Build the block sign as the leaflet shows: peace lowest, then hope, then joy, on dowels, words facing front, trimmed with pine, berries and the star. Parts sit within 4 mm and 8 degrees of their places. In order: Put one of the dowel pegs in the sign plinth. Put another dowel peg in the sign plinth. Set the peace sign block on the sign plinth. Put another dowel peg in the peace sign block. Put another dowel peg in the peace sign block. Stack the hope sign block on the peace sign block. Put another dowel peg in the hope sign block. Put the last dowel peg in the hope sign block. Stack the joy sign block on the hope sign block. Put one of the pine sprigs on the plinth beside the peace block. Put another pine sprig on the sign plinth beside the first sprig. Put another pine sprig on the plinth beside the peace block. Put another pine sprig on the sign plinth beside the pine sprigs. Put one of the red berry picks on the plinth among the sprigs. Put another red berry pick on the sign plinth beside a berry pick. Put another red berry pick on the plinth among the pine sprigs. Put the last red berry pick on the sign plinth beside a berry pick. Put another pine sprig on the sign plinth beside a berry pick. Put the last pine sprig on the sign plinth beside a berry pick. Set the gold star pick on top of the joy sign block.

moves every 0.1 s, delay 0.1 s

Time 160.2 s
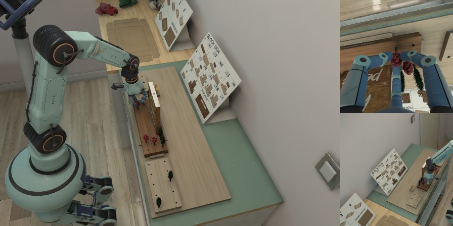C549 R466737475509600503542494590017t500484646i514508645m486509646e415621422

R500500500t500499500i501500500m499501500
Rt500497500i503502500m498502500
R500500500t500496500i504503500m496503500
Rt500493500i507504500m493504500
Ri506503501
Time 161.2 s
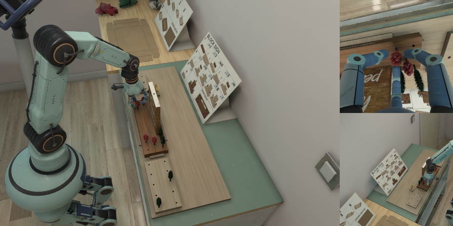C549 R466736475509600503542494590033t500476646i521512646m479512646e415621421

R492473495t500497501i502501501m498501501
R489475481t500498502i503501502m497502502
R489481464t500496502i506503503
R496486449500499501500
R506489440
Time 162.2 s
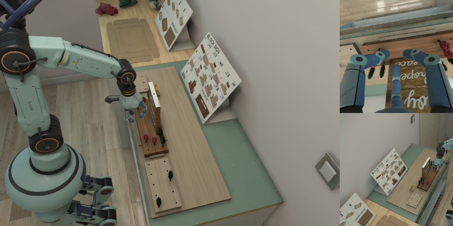C549 R468719434507600503539494592030t500477646i520511647m480512647e394614403

R522496438498497502500
R523497438498497501500
R523497437498497501500
R522498437498496502500
R522498438498496501500
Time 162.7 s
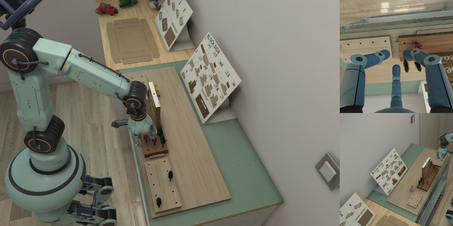C549 R480717401504600503533496594030t500477646i520511647m480512647e400615406

R522499437498497501500
R521501437498497501500
R521504437498497501500
R520508438498498501500
R516516447
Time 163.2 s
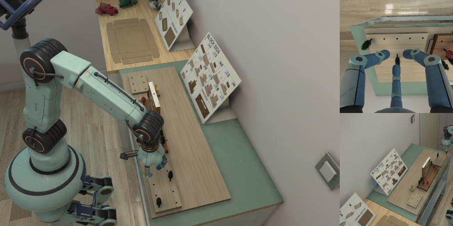C549 R491716367502600502527498596030t500477646i520511647m480512647e417620399

R512524458
R507529475499499500500
R504530489
R501526498
R500519500
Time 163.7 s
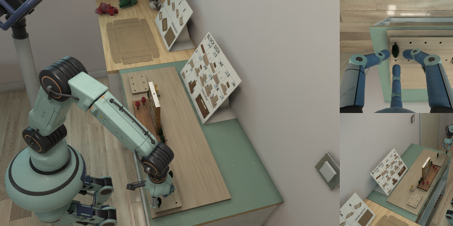C549 R497728349501600501526499597030t500477646i520511647m480512647e430627389

R500510500
hold
hold
R500500500
Rt500504500i496498500m505497500
hold
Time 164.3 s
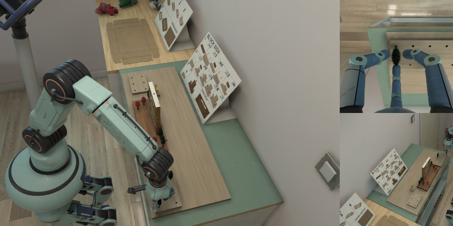C549 R497733349501600500526500597030t500477646i520511647m480512647e432628388

Rt500504500i496498500
Rt500504500i496498500m504498500
Rt500503499i496498498m504497498
Rt500511495i485491492m515491491
R500499500t500520489i475485483m526485482
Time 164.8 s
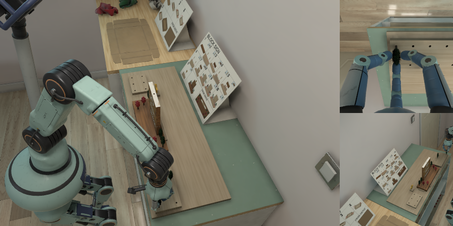C549 R497734349501600500526500597019t500482646i515509647m485509647e432628388

R500493500t500522487i473484480m528484479
R500485500m526485481
R500479501t500521488i474485481
R499476505
R496476519t500521488
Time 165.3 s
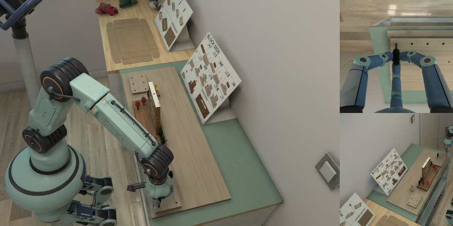C549 R497728349501600500526500597014t500484645i513508645m488507645e430626389

R492479535
R489485551
R487492561
R487497564
R487500565
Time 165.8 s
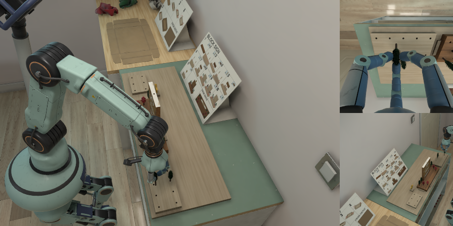C549 R492719370501600500526500597014t500484645i513508645m488507645e418620399

R487502565
R486501562
R487501555
R490503546
R493506532
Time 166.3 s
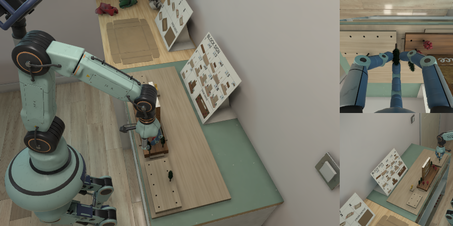C549 R485719403501600499526500597014t500484645i513508645m488507645e407617406

R496507519
R498505509
Ri474484481
hold
hold
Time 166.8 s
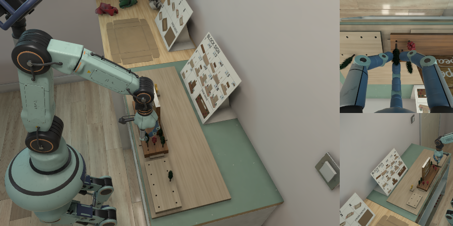C549 R482721413501600500526499597014t500484645i513508645m488507645e406617406

R500508500
R500516501
R500515501
R500511500
R500508500
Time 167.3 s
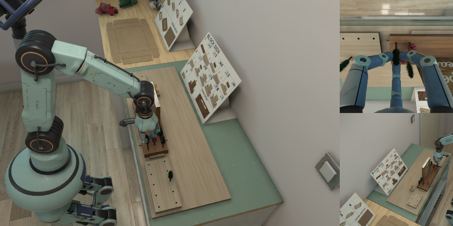C549 R483726413501600501526499597014t500484645i513508645m488507645e409617407

R500506500
R500504500
hold
hold
hold
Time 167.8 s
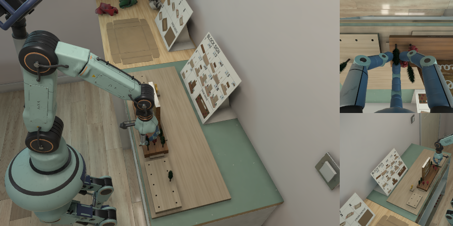C549 R483729413501600501526499597014t500484645i513508645m488507645e410618407

R501504500500500501500
R501508500i474483480m525486482
R501509500499500501500
R500506500t500517491i480487486m520489487
Rt500506497i493495496m507496496
R500500500t500499500i501501500m499500500
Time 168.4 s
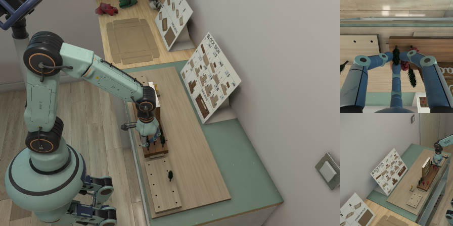C549 R483732413499600500526500597014t500484645i514508645m488507645e413619407

Rt500497500i502502500m497501500
Rt500495500i504502500m496502500
Rt500493500i506504500m492504500
Rt500494501i506503501m493504501
Rt500497501i504502501
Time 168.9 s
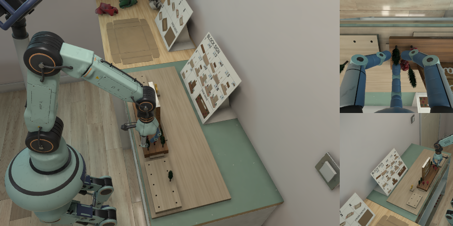C549 R483732413500600500526500597025t500478645i518510646m484509645e413619407

R500498500t500499501i501500501m499501501
R500492500t500504499i494497498m506497498
R500485500t500501500i499500500m501500500
R501478498t500506498i493496497m507496497
R504474494t500499501i502501501m498501501
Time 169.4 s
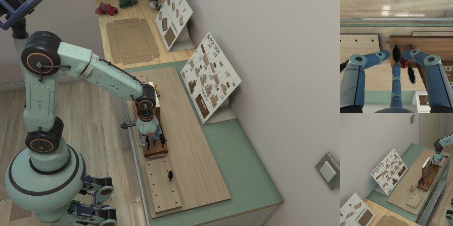C549 R483729413500600500526500597027t500477646i518511646m482510645e411618407

R512477482
R520483468m496502502
R526491457
R530497450500500499500
R532504450
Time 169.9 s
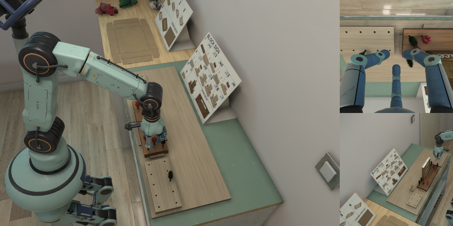C549 R491718401499600500526500597030t500477647i520511646m480511646e413618405

R533509453
R529514461
R522519471
R513524484
R505525495
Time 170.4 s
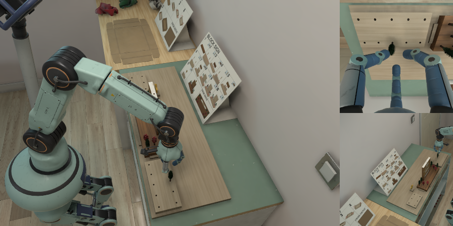C549 R506723378500600501525499597030t500477647i520511646m480511647e430626398

R501522500
R500516500
R500509500
hold
hold
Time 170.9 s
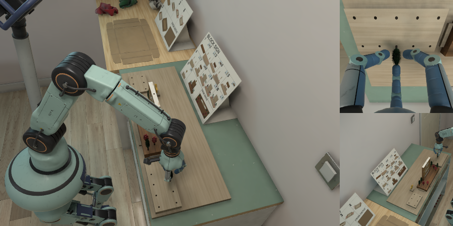C549 R508733377500600500526500597030t500477647i520511646m480511647e435628397

hold
Rt500505500i496498500m504498500
hold
Rt500506500i496498500m505497500
Rt500505500i496497500m504498500
Rt500507497i492495496m508495496
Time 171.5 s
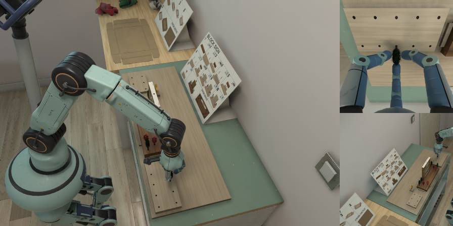C549 R508733377501600500526500597022t500481647i517510647m483510647e435628397

Rt500514493i482490490m518490490
R500497500t500517490i479488486m521488486
R500490500t500515492i481489488m519489488
R499483500
R499479500t500515492i480488487m520489487
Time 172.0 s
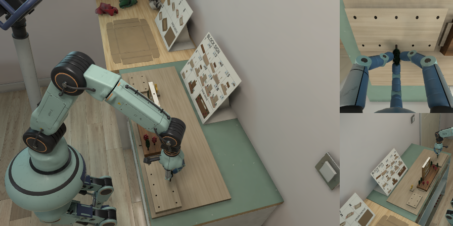C549 R508731377501600500526500597015t500485645i514508646m487508646e434628397

R493476506t500516492
R482474515i479487487
R470475525
R461478534i480487487
R457482541
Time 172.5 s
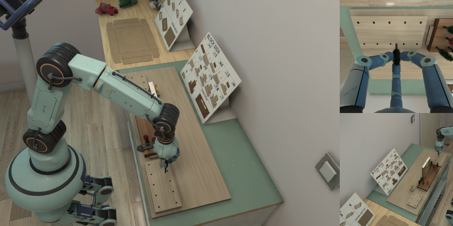C549 R500719383501600500526500597015t500485646i514508646m487508645e422622401

R457487545
R459490548t500515492i481488488m519490488
R462493550
R465495553
R468497555
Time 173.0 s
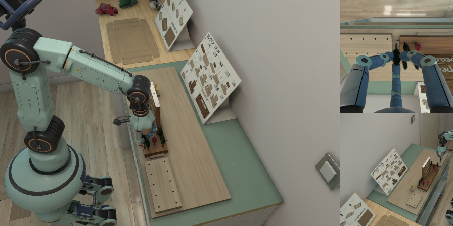C549 R478712407501600499526500597015t500485646i514508646m487508645e398615406

R471500556
R473502559
R477502559
R480503561
R484505562
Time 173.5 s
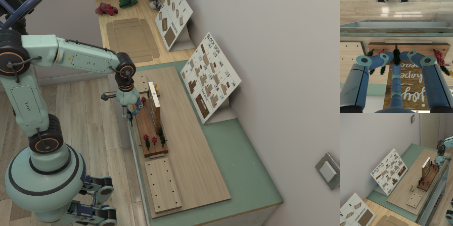C549 R462712437501600499526501597015t500485646i514508646m487508645e391614401

R488507563
R495508563
R502509563502500500500
R509510557
R514512546
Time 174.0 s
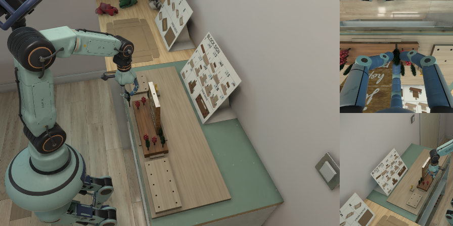C549 R457715470501600499526500597015t500485646i514508646m487508645e405617411

R514513532
R510513519
R506509509
R502504503
Rm518490489
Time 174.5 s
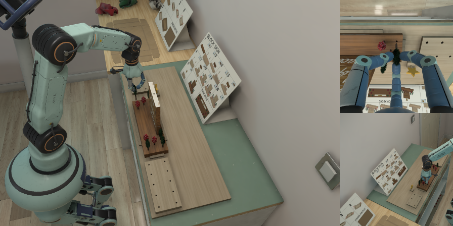C549 R463721486500600500526500597015t500485646i514508646m487508645e414621423

hold
hold
R500509500
R500516499
R500515499
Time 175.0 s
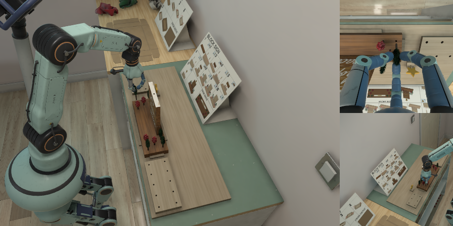C549 R463722486501600501526499597015t500485646i514508646m487508645e415622424

R500510500
R500508500
R500507500
hold
R500501500
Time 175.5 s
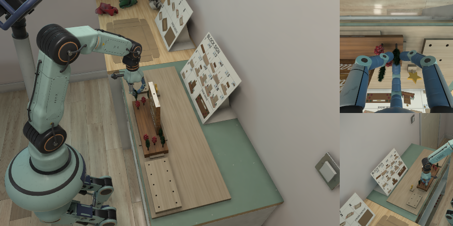C549 R463728486501600501526499597015t500485646i514508646m487508645e416623425

hold
hold
R500504500
R500508500
R500509500
R500507500t500511494i486490491m514492492
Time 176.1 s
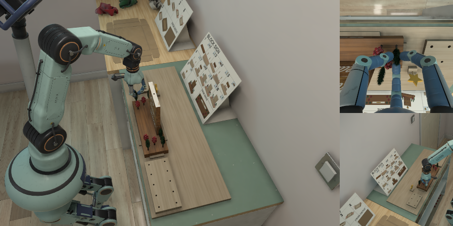C549 R463730485501600501526499597015t500485646i514508646m487508645e417623426

Rt500504499i495496498m505497498
R500500500t500499500i501501500m499501500
Rt500497500i503502500m497502500
Rt500495500i504503500m496503500
Rt500492500i506504500m493504500
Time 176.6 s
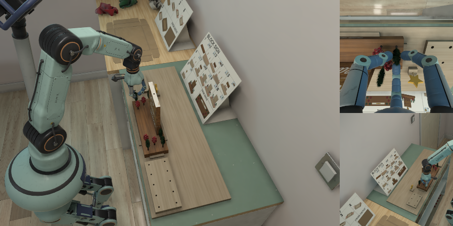C549 R463732485501600501526499597020t500483646i516510646m485509646e418623427

hold
Ri503502501m496502501
R500499500
R500492500
R500484500
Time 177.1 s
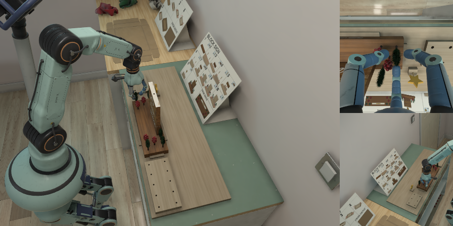C549 R463731485501600501526499597034t500475646i521513647m478512647e418623427

R502477502500501500500
R505473505500504500500
R514477513500512500500
R523485520500521500500
R528494524499528500500
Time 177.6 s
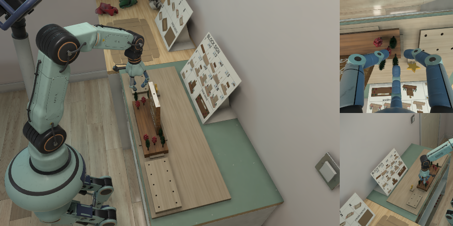C549 R466720488501600501534499594034t500475646i521513647m478512647e416623425

R529500525500533500500
R527506525500534500500
R526510524500534500500
R526515524501534499500
R524520522501532499500
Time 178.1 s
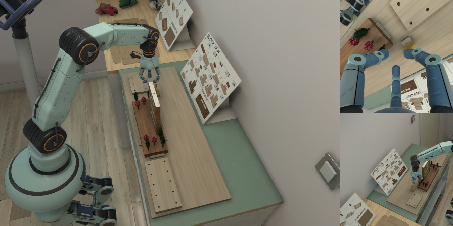C549 R482721503500600500584500554034t500475646i521513647m478512647e427632438

R519525517501523499500
R514529511501514499500
R507529505
R502527502
R499522500500500500500
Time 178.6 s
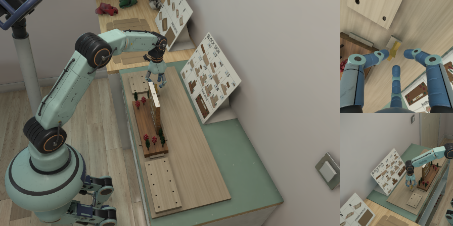C549 R489735510500600501597499526034t500475646i521513647m478512647e435643447

R500517500
R500509500
hold
hold
hold
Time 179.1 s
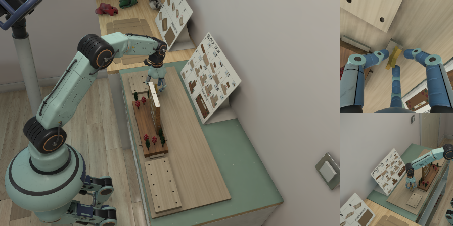C549 R489741510500600501597500526034t500475646i521513647m478512647e437645449

Rt500504501i495497500m505497500
hold
Rt500504500i495497500
Rt500506500i495497500m505497500
Rt500506500i495497500m505497500
Rt500505500i495497500m505497500
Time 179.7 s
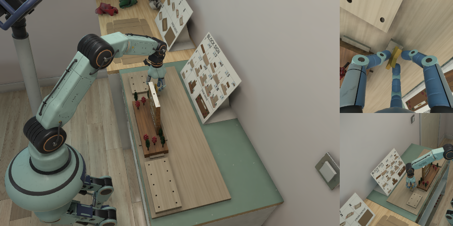C549 R489741510500600501597499526023t500480647i516510647m483509647e437645449

Rt500506500i495496500m505497500
Rt500501500i495496500m505497500
Ri495496499m505497499
Rt500500499i494496499m501500499
Rt500503499m502499499
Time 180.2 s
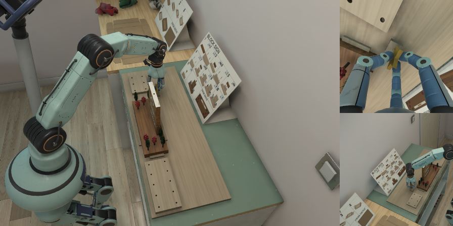C549 R489741510500600501597499526010t500484648i510506648m490506647e437645449

Rt500508497i495497497m505496497
Rt500512495i491494493m511493494
Rt500514494i488491491m514491492
R500499500t500513494i489491492
R500493500t500512494i488491491
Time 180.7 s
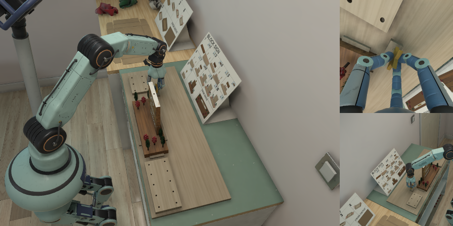C549 R489741510500600501597499526004t500486647i506505646m493505646e437645449

R500485500
R500478500
R501474498
R502465488
R503457477
